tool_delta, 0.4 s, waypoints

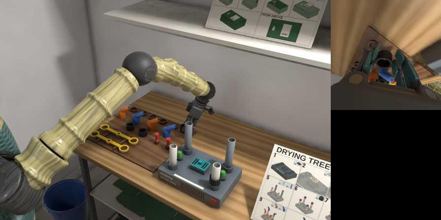R 115 913 1275, -31 95 8, -24 0 -97, 44. Camera 988, 0 54 84, 100 0 0

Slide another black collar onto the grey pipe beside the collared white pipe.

R534579359499500499490
